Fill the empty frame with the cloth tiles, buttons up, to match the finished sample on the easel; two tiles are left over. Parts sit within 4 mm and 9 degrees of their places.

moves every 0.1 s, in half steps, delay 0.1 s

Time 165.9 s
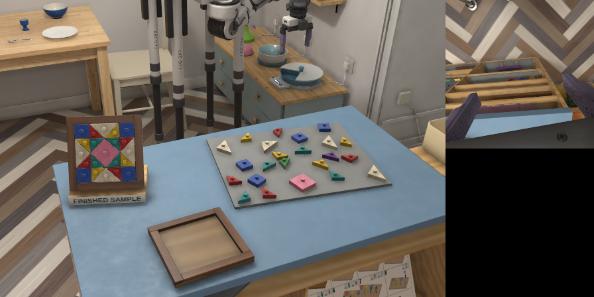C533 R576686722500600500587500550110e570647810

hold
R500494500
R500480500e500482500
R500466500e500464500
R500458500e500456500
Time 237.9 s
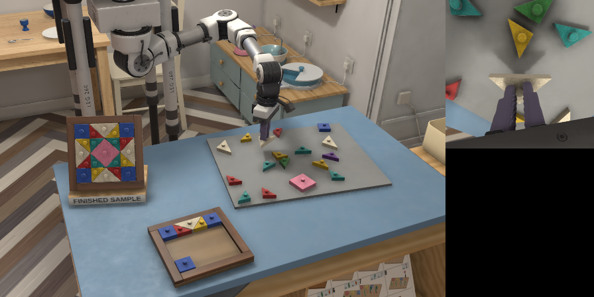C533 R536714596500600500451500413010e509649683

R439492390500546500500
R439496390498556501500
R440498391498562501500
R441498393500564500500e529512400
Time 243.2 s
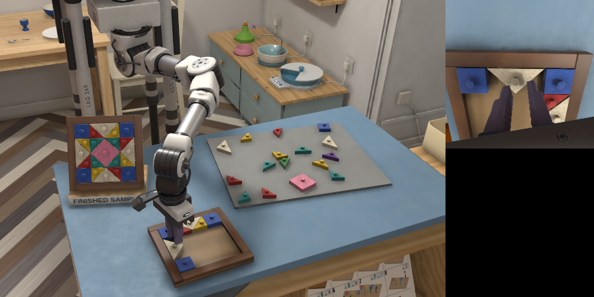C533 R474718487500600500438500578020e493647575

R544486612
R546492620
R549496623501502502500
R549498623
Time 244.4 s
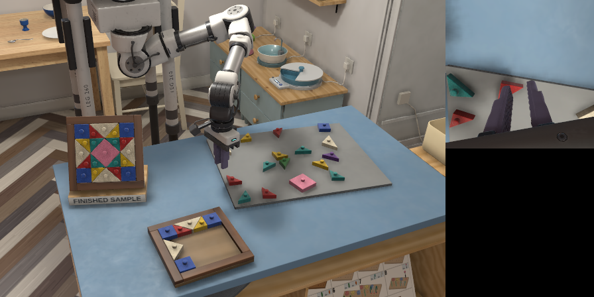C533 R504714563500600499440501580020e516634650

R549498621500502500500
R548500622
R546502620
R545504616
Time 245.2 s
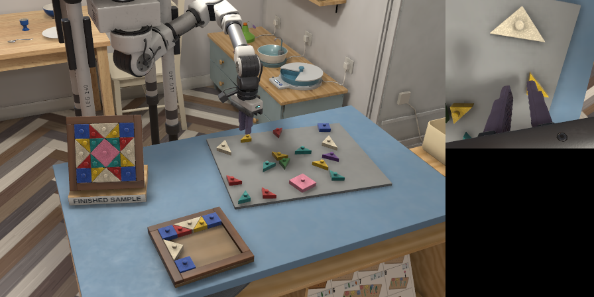C533 R524715613500600499442500581020e496635696

R508522522e493492504
R504512507
hold
hold
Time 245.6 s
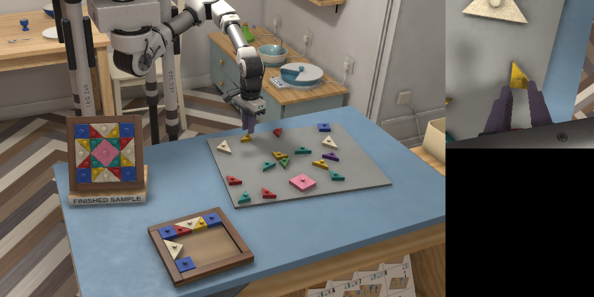C533 R527719619500600500442500581020e493635699

hold
R500502500
R497514497
R496524495
R497524497
R500516500
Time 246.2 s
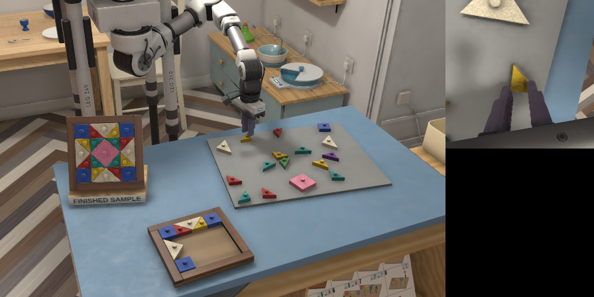C533 R526722619500600500442500581020e494636699

R500508500
hold
hold
R500500500500500500479
hold
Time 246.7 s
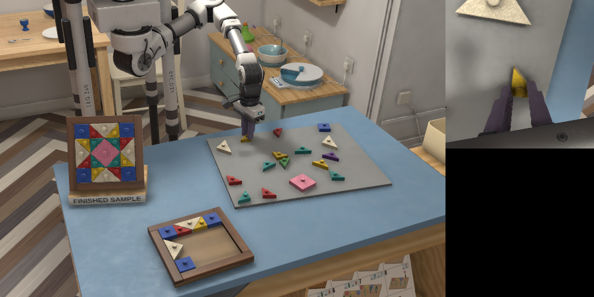C533 R526724618500600500442500581020e495638698

hold
hold
hold
hold
hold
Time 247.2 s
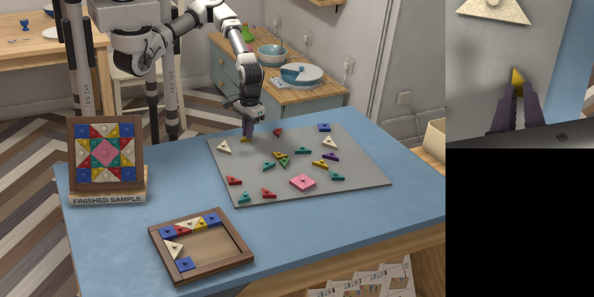C533 R526724618500600500442500581011e495638698

hold
R500478497
R498456491
R487454472500498500500e504484489
R475462445500494500500e525510477
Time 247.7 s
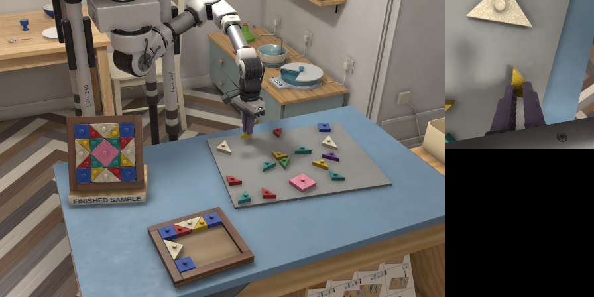C533 R526718617500600500441500581011e494635698

R466474413502482499500e547508447
R457484390500470500500e560494416
R450492378500456500500
R448496376500444500500e558492386
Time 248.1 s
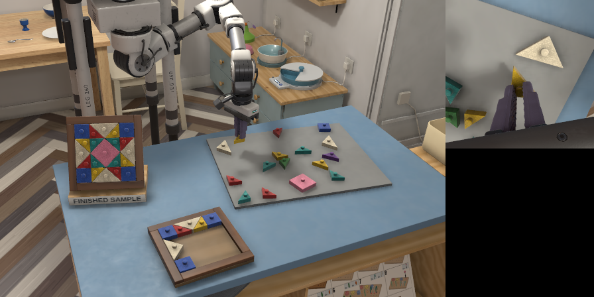C533 R517713597500600500429500570011e503635687

R450498375499440498500e557520384
R450498375499438498500e547520379
R448500376499438498500
R448500376499438498500
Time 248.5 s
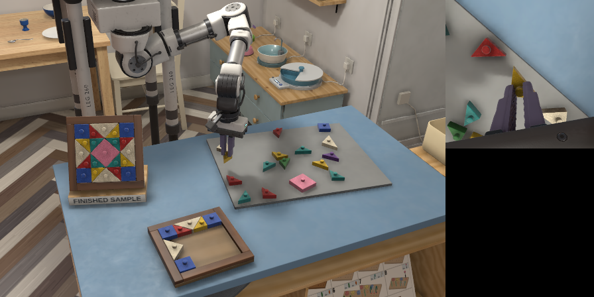C533 R506713570500600501405500531011e515636661

R450498375497436500500
R450500375498436501500
R450500375499438498500
R448500376499438498500
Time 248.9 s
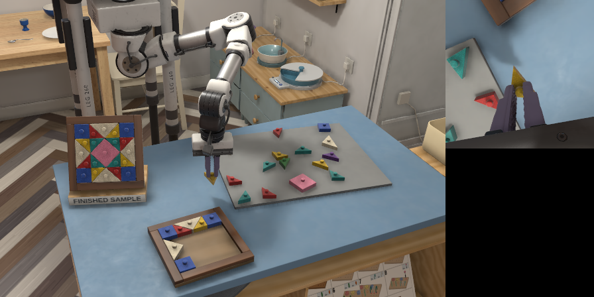C533 R495713542500600501401500485011e517635631

R448498376499438498500
R451500377499440498500
R451500377497448500500
R453502382497458500500
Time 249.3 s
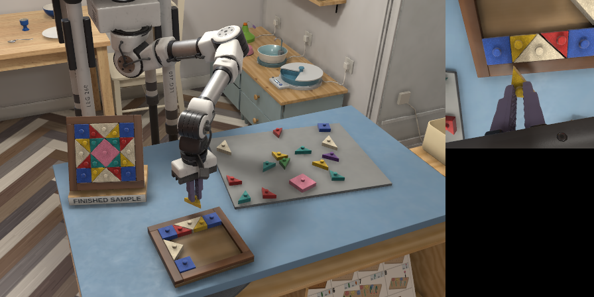C533 R482713512499600501420500439011e507637597

R460506400499472498500
R469510419499486498500
R481514446
R491516471
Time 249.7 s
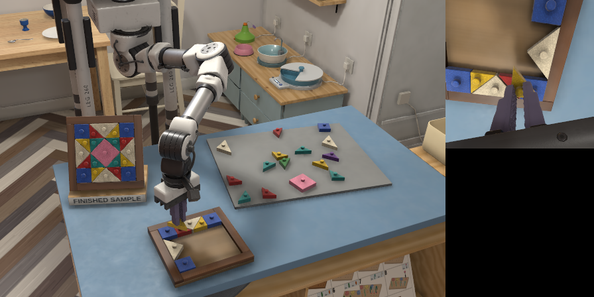C533 R474714495500600501429500429011e498640582

R498514488
R502512496
R503510500
R501506502500498500500
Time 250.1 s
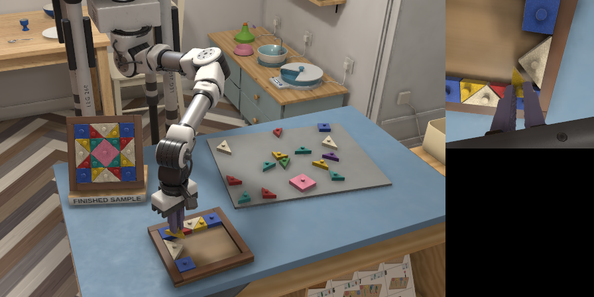C533 R474717492500600500429500429011e496643579

hold
hold
R499510498500502500500
R497520497500504500500
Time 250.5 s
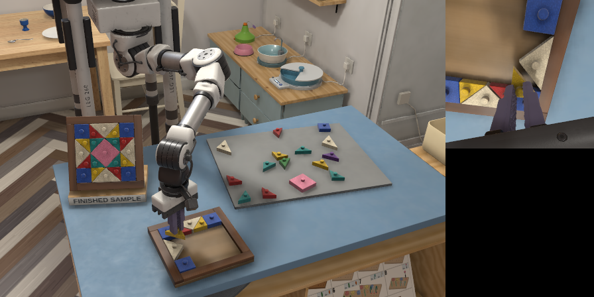C533 R474718492500600500430500429011e496644578

R497524497
R497520500
R494516500
R492512499
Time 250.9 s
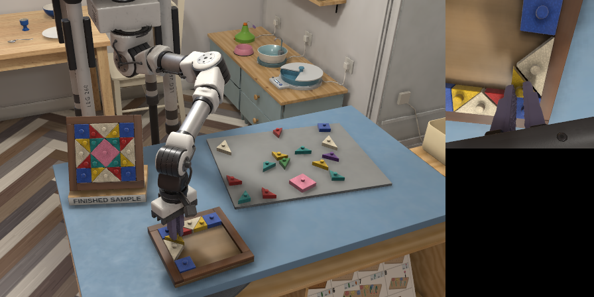C533 R473723492500600500429500430011e495646578

R494508500
R498506501500500500510
R500504500500500500509
hold
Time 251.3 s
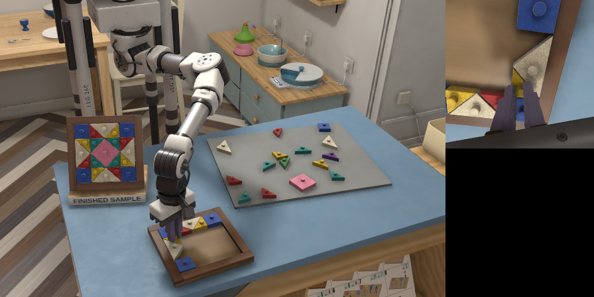C533 R472724492500600500429500430011e495647577

hold
R500502500
hold
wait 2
R503482503
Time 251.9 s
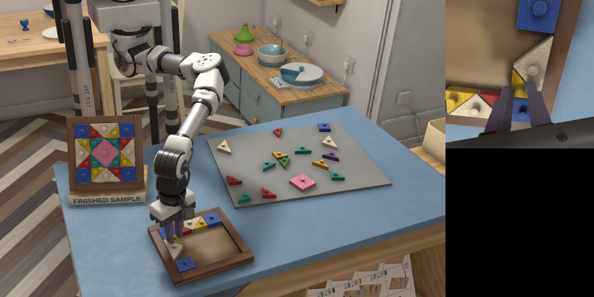C533 R472724492500600500429500430019e495647577

R508464509
R524460529
R545468554
R566476575
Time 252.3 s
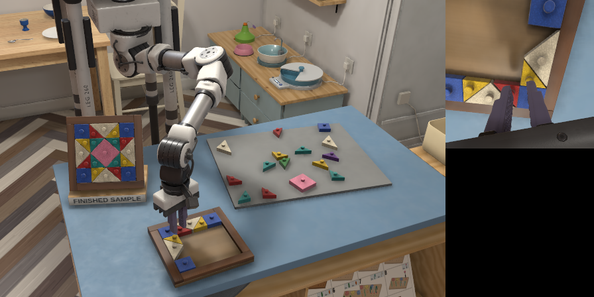C533 R476718496500600500429500430020e497643581

R579486593
R585492601
R585496601
R585496601
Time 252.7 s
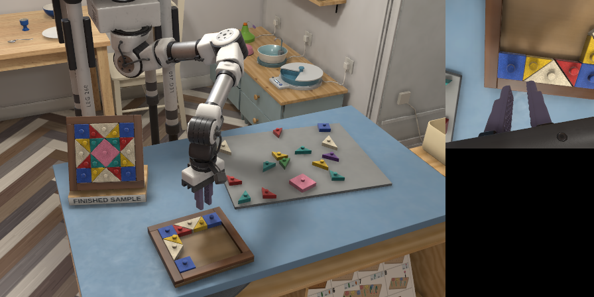C533 R493715516500600500429500430020e509637600

R585498601501502502500
R585498601
R585498601
R584500600
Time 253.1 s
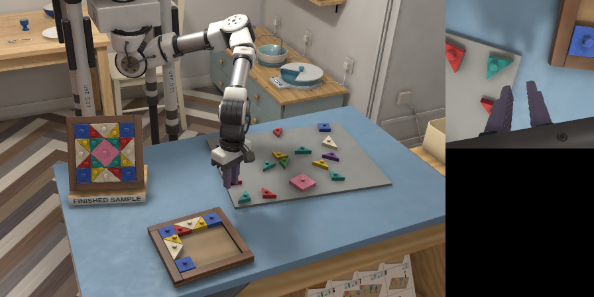C533 R512714538500600500428500431020e516634624

R584500600
R585500601
R585498601
R585498601
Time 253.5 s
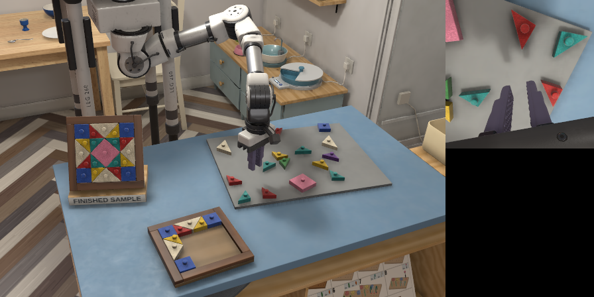C533 R530714560500600500428500431020e517633645

R585498601
R585500601500502500500
R584500600
R584498600
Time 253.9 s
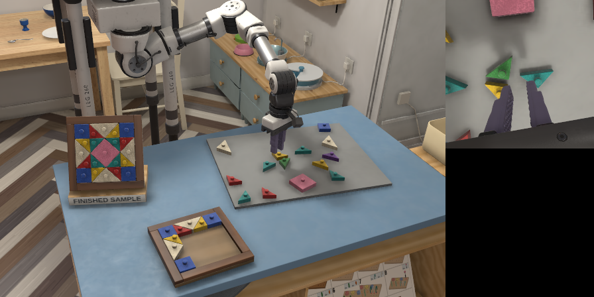C533 R551713585500600499427499431020e513635665

R585498601
R586500600
R586502600
R585502601
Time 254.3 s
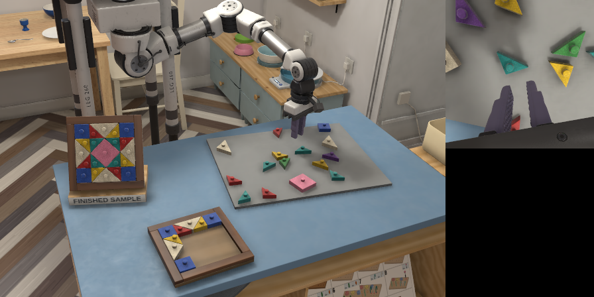C533 R568713604500600499427499431020e511638673

R584502600502502499500
R582506598
R579510591
R566514578
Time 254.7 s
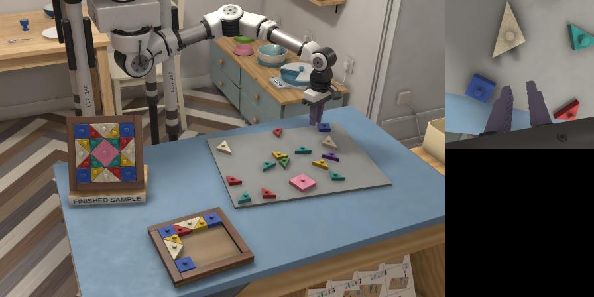C533 R588715629500600500427500432020e512645676

R551518561
R534522537
R518520519
R508512506
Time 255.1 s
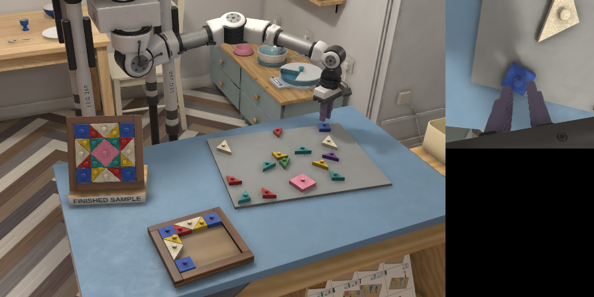C533 R596718638500600500427500432020e513649674

hold
hold
hold
hold
R497514497
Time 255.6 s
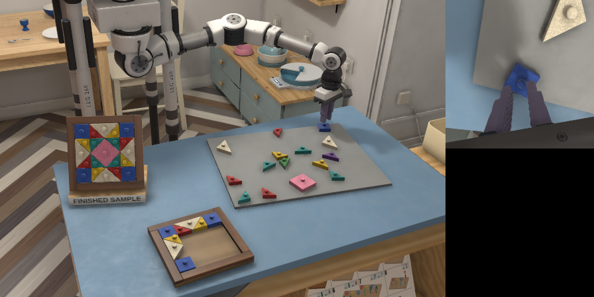C533 R596719638500600500427500432020e514650674

R496528495
R497528497
R499518498
hold
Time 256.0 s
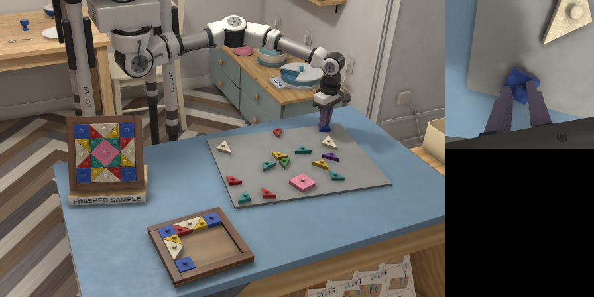C533 R596724638500600500427500432020e514652674

hold
R500500500500500500480
hold
hold
hold
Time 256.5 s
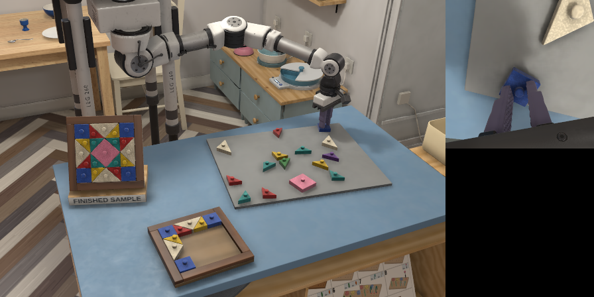C533 R596725638500600500427500432018e514652674

hold
hold
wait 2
R499478498
R495458491
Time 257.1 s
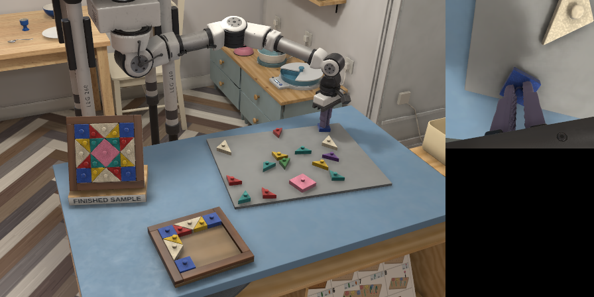C533 R596723638500600500427500432011e514651674

R484454472
R470462449
R456472420500498500500
R442484397498494501500
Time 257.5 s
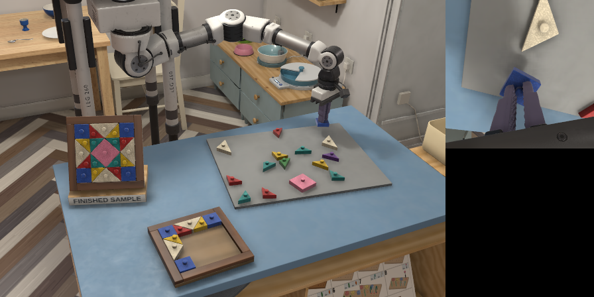C533 R591715630500600500427501432011e513646674

R436492387498492501500
R435494385500492500500
R435496385500490500500
R436498384498488501500
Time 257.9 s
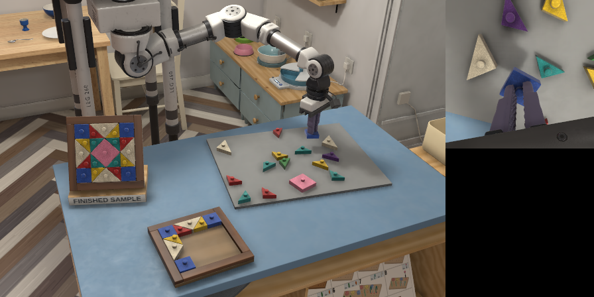C533 R577713605501600500431501428011e513641669

R438500385498488501500
R436500387500490500500
R435500385500490500500
R436498384500488500500
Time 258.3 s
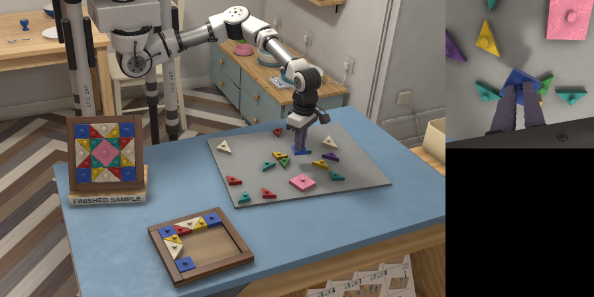C533 R563713580500600500438500422011e516638658

R436500384500488500500
R436500387500490500500
R436500387500490500500
R435498385498488501500
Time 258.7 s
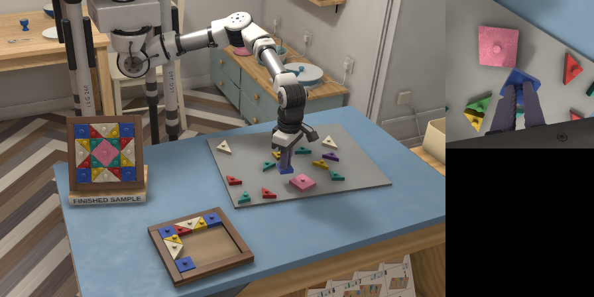C533 R549713555500600501445501417011e518638640

R436500384497488500500
R438500385499490498500
R436500387500490500500
R435500385500488500500
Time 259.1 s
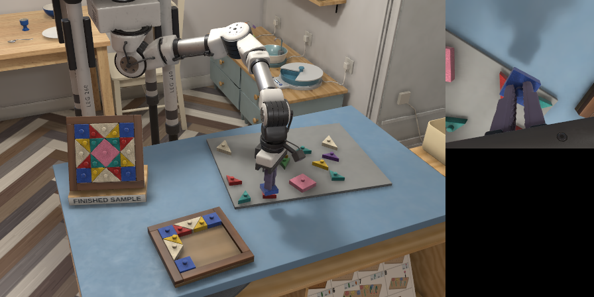C533 R535713529500600500452500412011e516639619

R436500384499490498500
R438500385499490498500
R437502388499492498500
R440504394499494498500
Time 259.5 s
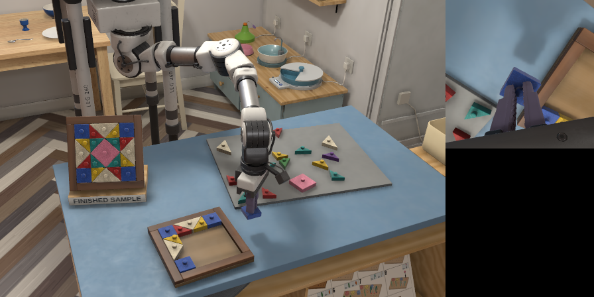C533 R521713504499600501459500409011e508643596

R448506408
R459508427
R474510451
R485512473
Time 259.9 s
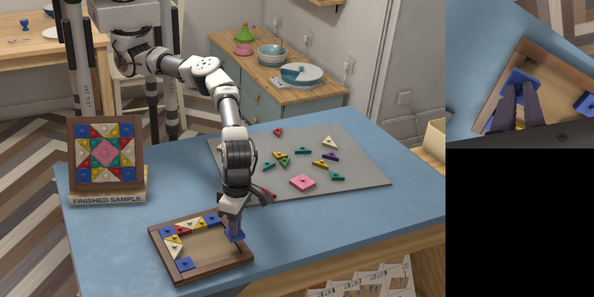C533 R510714486499600500461500408011e494649576

R495514488
R499514496
R500510500
R500504500
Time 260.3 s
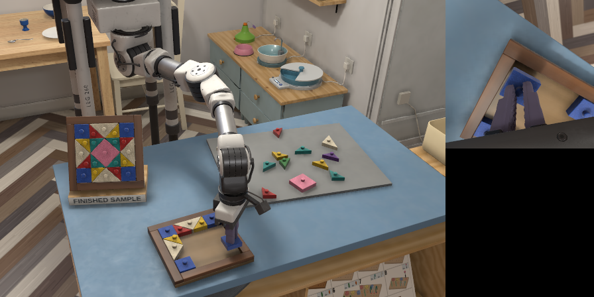C533 R509717483500600500461500408011e491652572

hold
R500502500
hold
hold
R499508498
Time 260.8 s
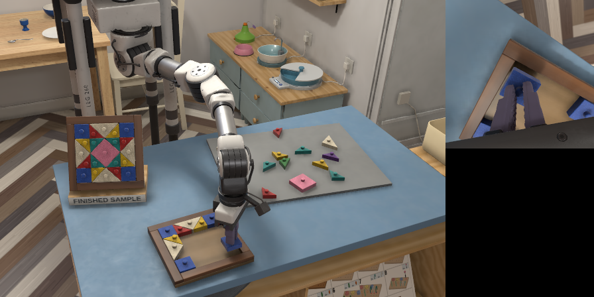C533 R509718483500600500461500408011e491652572

R497516497500498500500
R497520497
R499520498
R503516497
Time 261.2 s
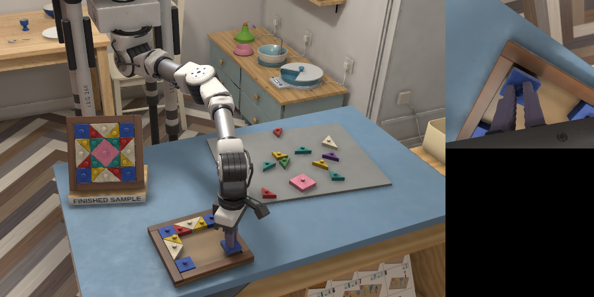C533 R508721483500600500462500408011e491654571

R507512496
R506510498
R503506500500500500510
R502504499499500498509
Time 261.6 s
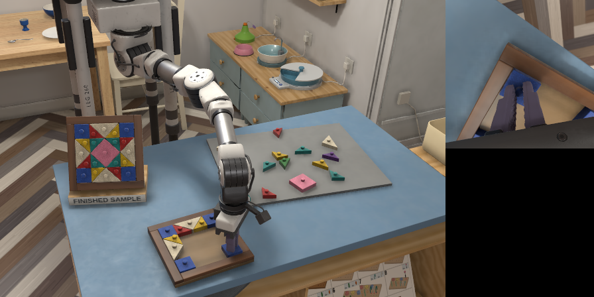C533 R509724483499600500462500408011e490656570

hold
R502500499500500500500
hold
hold
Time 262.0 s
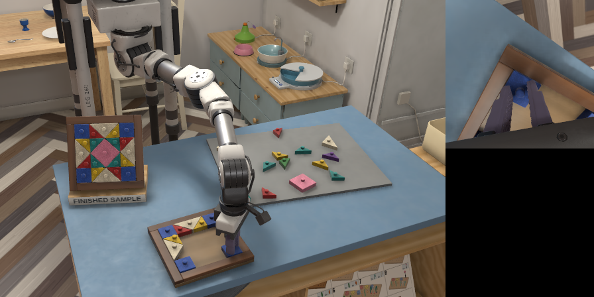C533 R509724482500600500462500408020e490656570

hold
hold
hold
R501482504
R505464509
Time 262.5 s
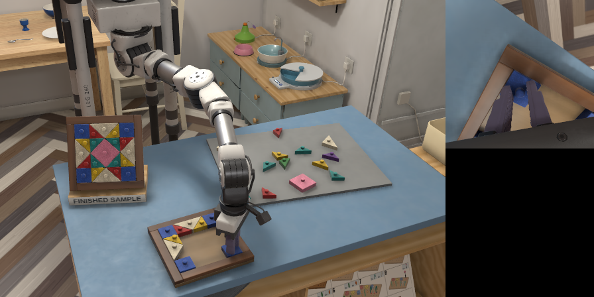C533 R509724482500600500461500408020e490656570

R519458529
R532468551
R553478576
R564486595
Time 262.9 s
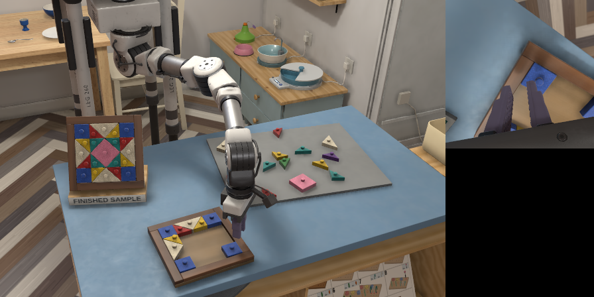C533 R515716490500600500461500408020e496650577

R568490605
R569494607
R569498607
R570498605501498502500
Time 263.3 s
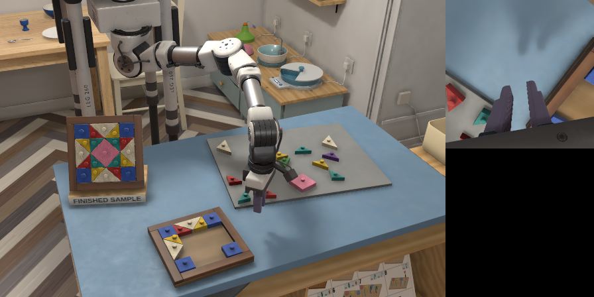C533 R530714513500600499461500408020e510644599

R570498605
R572500607
R570500608
R569498607
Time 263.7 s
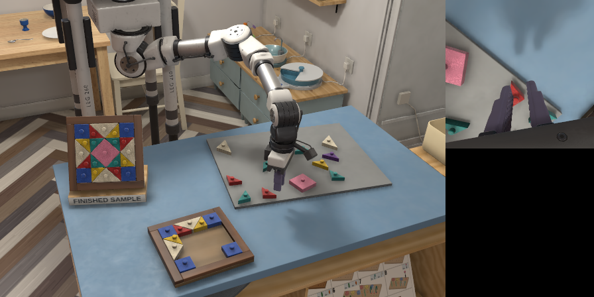C533 R545714536500600500462500407020e517641619

R570498605
R570500605
R570500605
R570498605
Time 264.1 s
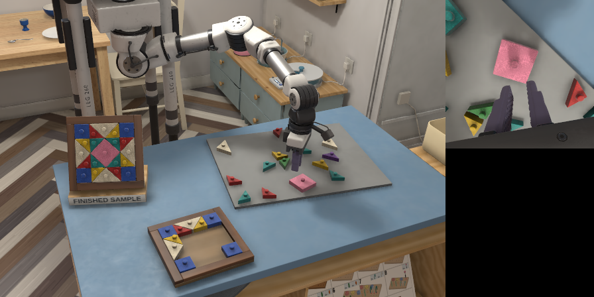C533 R563714562500600500462500407020e519640641

R570498605500498500500
R569500607
R569500607
R569502604
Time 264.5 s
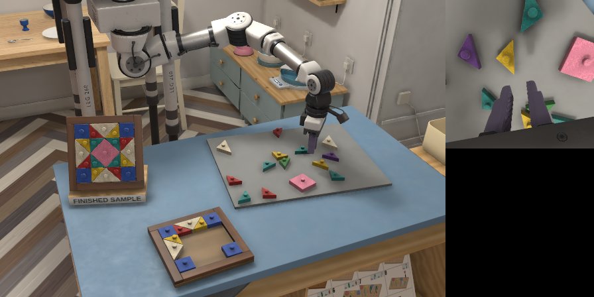C533 R576713583500600499463499407020e518641650

R568506602
R563510596
R553514581
R541520562
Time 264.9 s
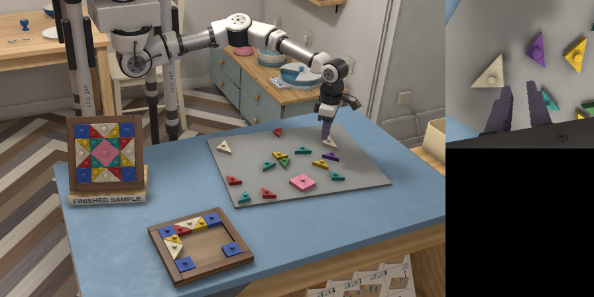C533 R591715606500600499463499407020e518646658

R527524538
R513520518
R505512506
hold
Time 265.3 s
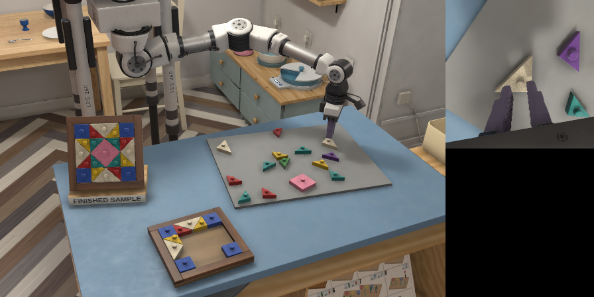C533 R595719612500600499463499407020e518649659

hold
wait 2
R497510497
R495522497
R496526498
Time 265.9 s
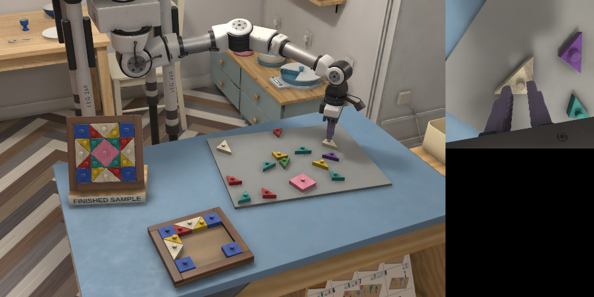C533 R595721612500600500463500407020e518649659

R500520500
R500512500
hold
hold
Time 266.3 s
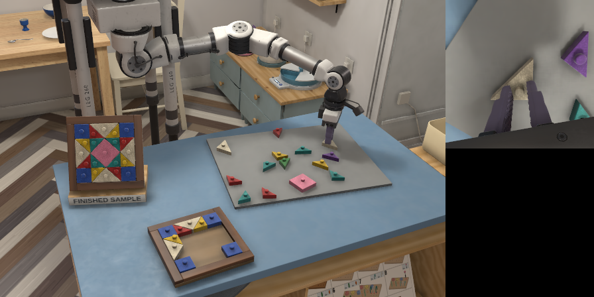C533 R595725611500600500463500407020e519651659

R500500500500500500480
hold
hold
hold
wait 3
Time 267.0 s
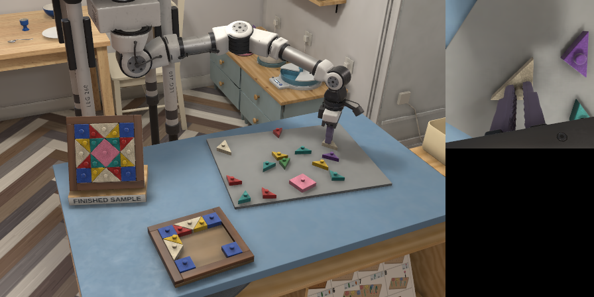C533 R595725611500600500463500407010e519651659

hold
R499480498
R495460494
R484454477
R470460458501502502500
